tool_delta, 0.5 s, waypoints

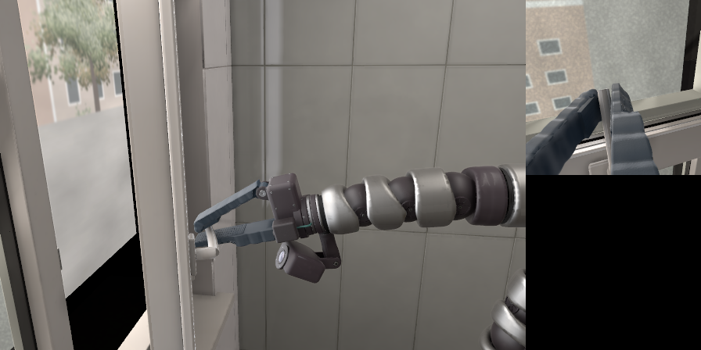R -107 300 651, -96 26 14, 26 96 5, 13. Camera 1622, 0 28 96, 100 1 0

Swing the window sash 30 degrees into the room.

R529523444498483498487
